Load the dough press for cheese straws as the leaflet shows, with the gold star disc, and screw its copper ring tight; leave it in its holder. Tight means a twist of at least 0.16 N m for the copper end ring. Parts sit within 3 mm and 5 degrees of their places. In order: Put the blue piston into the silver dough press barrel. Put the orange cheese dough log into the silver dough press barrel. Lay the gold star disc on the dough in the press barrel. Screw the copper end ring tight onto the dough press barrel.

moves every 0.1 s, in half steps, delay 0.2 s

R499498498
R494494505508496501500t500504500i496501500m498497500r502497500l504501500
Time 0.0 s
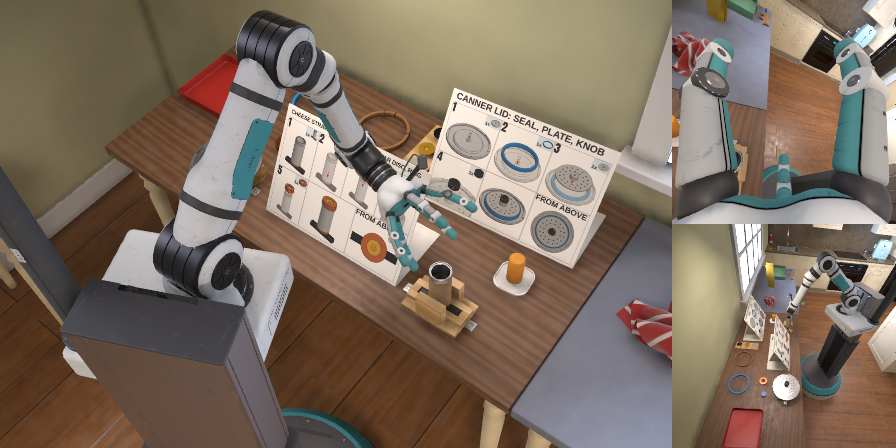C551 R523786472560529426422542454158t500410647i585472647m553573647r447573647l415472647e461675484

R484488516521490503500t500507500i493502500m496494500r504494500l507502500
R480484520531488505500t500510500i491503500m494492500r506492500l509503500
R480484517534486506500t500510500i491503500m494492500r506492500l509503500
R484486516535484504500t500508500i490503500m494492500r506492500l510503500
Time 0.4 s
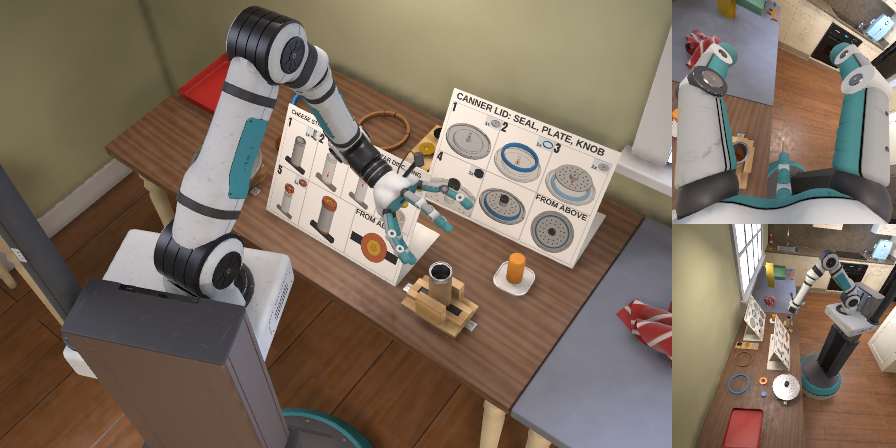C551 R521785474563537432424546455152t500416647i580474647m550568647r450568647l420474647e458671481

R484486516535484504500t500506500i490503500m494492500r506492500l510504500
R477482525532486507500t500505500i490504500m494491500r506491500l510504500
R463476539531486508500t500506500i490504500m494491500r506491500l510504500
R451470554531486508500t500507500i490504500m494491500r506491500l510503500
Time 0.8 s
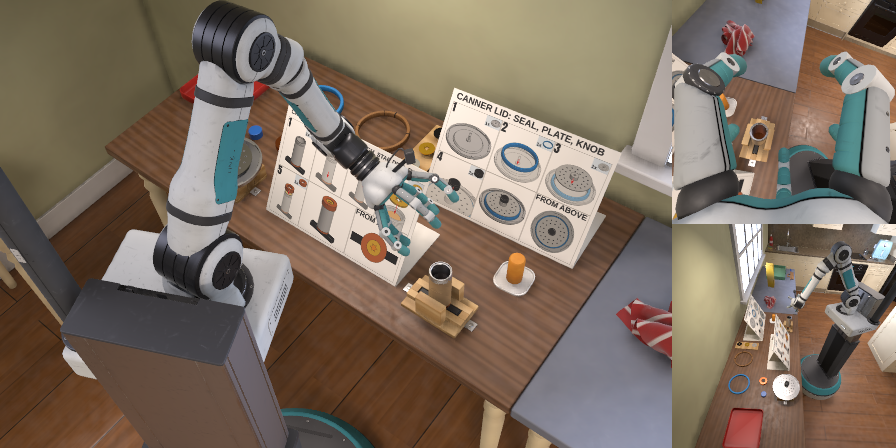C551 R518783479568555451427554459128t500426647i568478647m542558647r458558647l432478647e449660470

R445466562530486511500t500507500i490503500m493491500r507491500l511503500
R443466563532486513500t500508500i489503500m493491500r507491500l511503500
R445468559533488511500t500508500i489503500m493491500r507491500l511503500
R447472555535490510500t500509500i489503500m494492500r506492500l510503500
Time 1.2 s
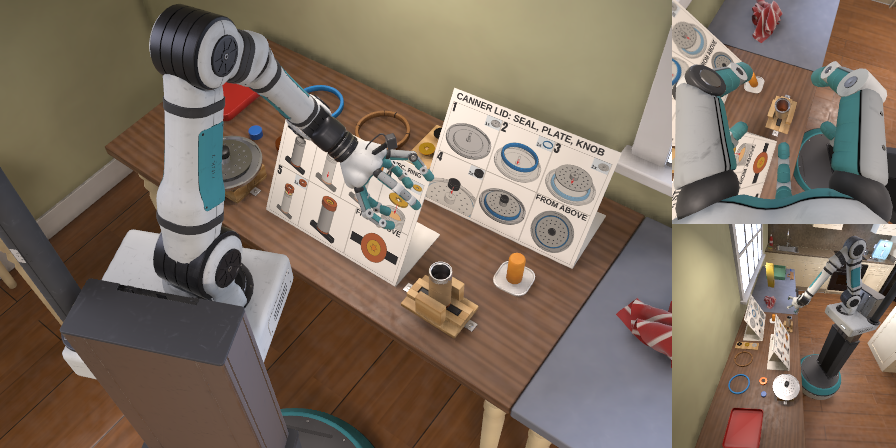C551 R507777492568568472427558464105t500435647i556482647m535547647r465547647l445482647e438652459

R447474555536492509500t500509500i495502500m497496500r503496500l505502500
R446476554536494509500t500509500i496501500m497497500r503497500l504502500
R445480549536494509500
R442484549536496509500t500505500
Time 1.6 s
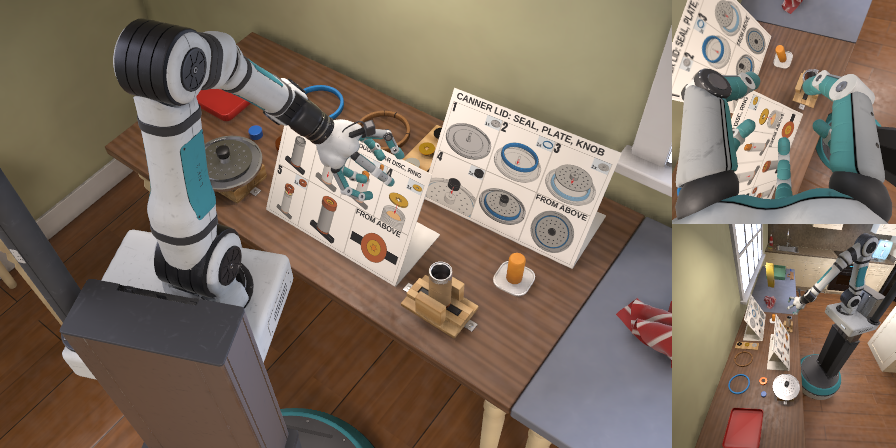C551 R495771506564576496426562474085t500446647i546485647m529539647r471539647l454485647e429648446

R437488550536498509500t500502499i497501499m498497499r502497499l503501499
R436498551536500509500t500506499i492503498m495493498r505493498l508502498
R434512553532502510500t500503500i500501500m501500500r499500500l500499500
R444524545525504508500i502500500m502502500r498502500l498499500
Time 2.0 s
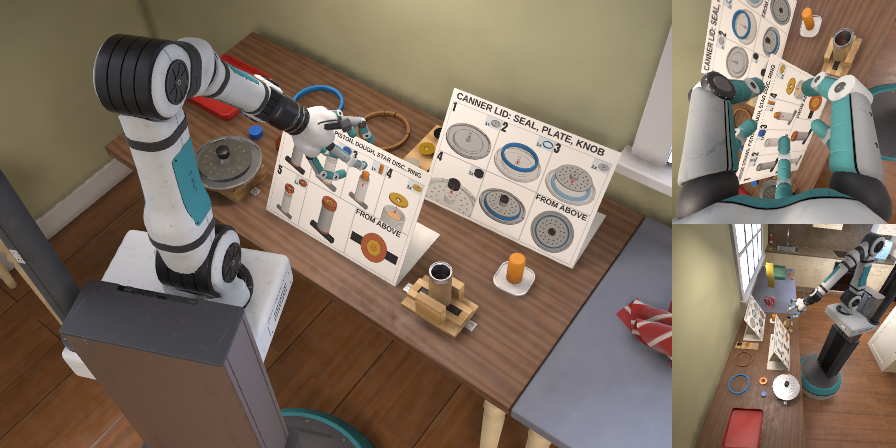C551 R481768517560578518423562489076t500452647i543486647m526537647r474537647l457486647e424647438

R459534535518502506500
R477528519511500504500i502499500
hold
R500502497501500502500
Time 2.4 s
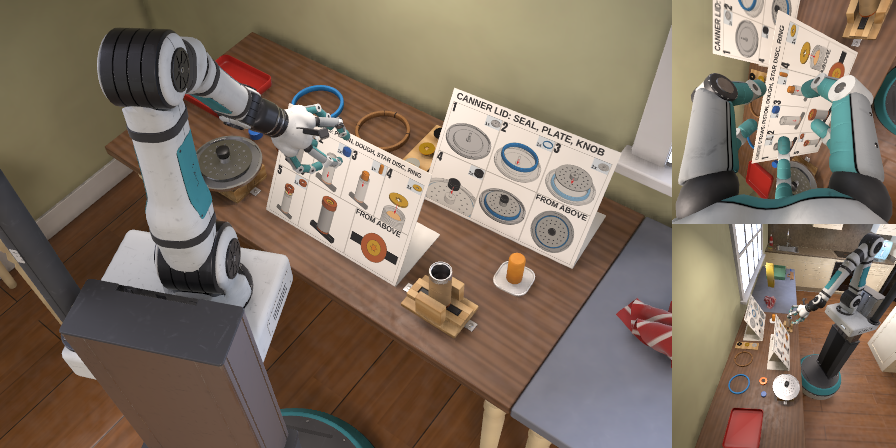C551 R470774527557577530420559501076t500454647i543486646m527537646r473537646l457486646e424647443

hold
hold
hold
R503498497
R505498496
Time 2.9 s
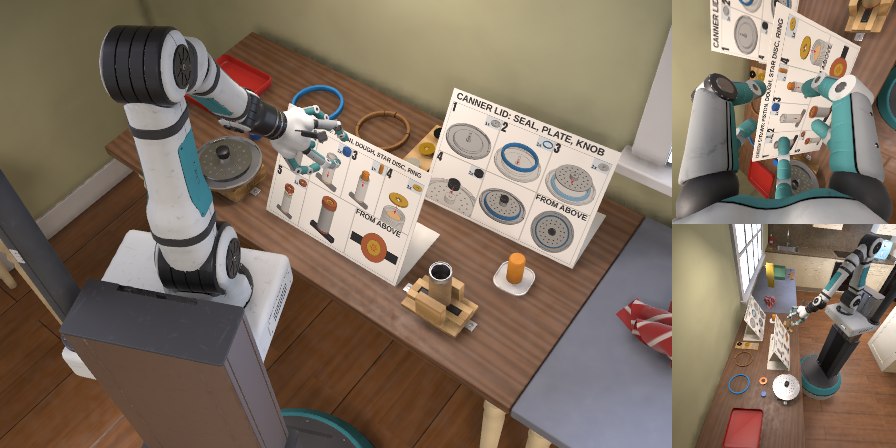C551 R470775527556577531419559502076t500454647i543486646m527537646r473537646l457486646e424647445

R505498496
hold
hold
hold
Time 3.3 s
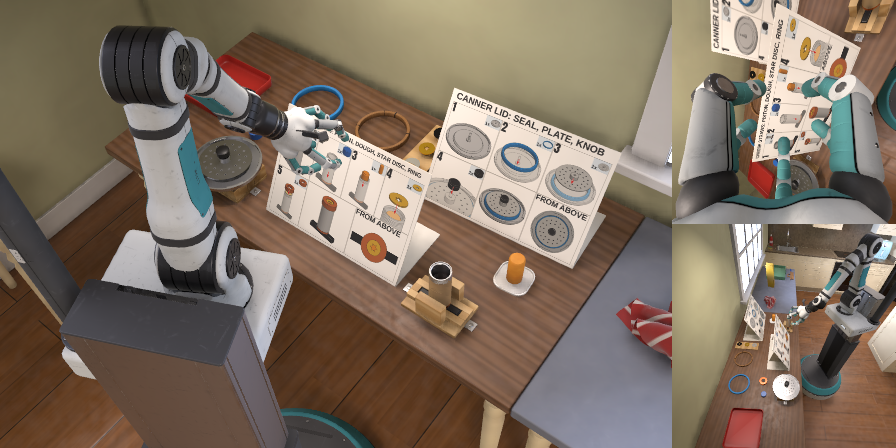C551 R470774527556577531419559502076t500454647i543486646m527537646r473537646l457486646e424647444

B503501500
B511505500
B521510500
B531515500
B540519500
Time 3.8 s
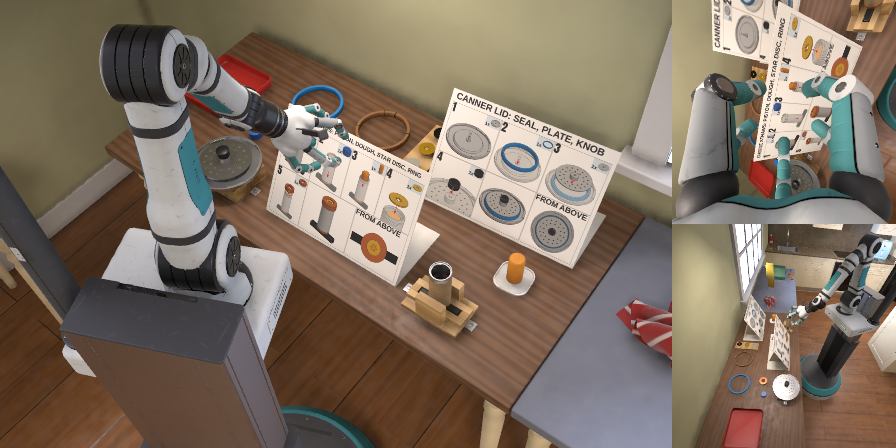C551 R470774529556577531419559502076t500454647i543486646m527537646r473537646l457486646e424647446

B546521500
B549522500
B549523501
B547523501
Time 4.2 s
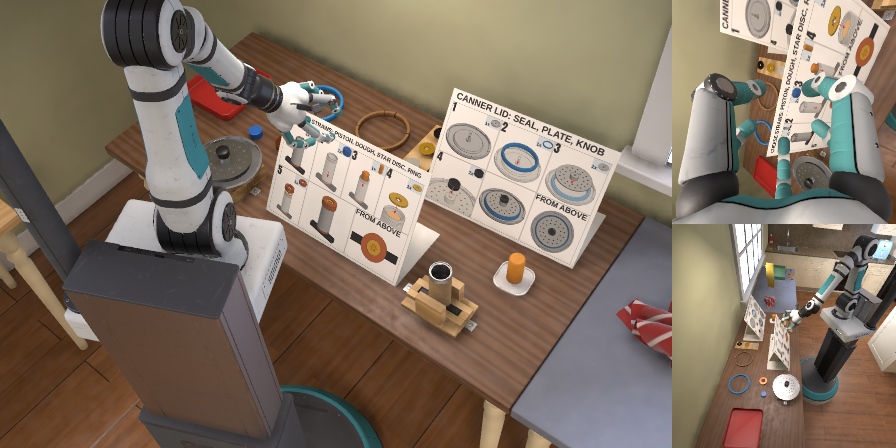C551 R466774549556577531419559502076t500454647i543486646m527537646r473537646l457486646e421647464

B543520500
B537517500
B529513500
B519509500
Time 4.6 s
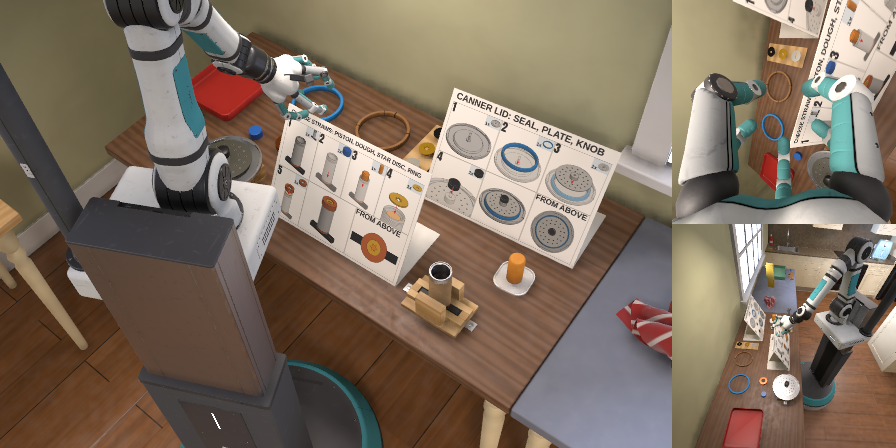C551 R462775571556577531419559501076t500454647i543486646m527537646r473537646l457486646e417647486

B509504500
hold
hold
hold
